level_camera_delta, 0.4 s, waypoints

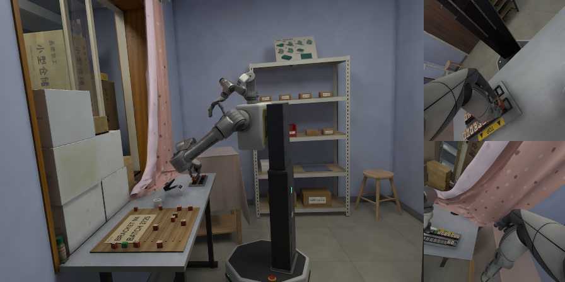R 34 114 2155, 0 100 0, -91 0 42, 104, tips 9 -10 133, 25 112 135, 7 113 135, -11 113 131. L -163 522 1929, -20 95 25, -97 -22 6, 8, tips 16 -33 134, 17 -67 136, 7 -48 68, -11 -47 60. Base. Camera 598, -1 14 99, 100 7 0

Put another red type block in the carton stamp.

R500500500t500500500 L501515503497499500492t503481494i503520493m500500501r500500500 B500500500
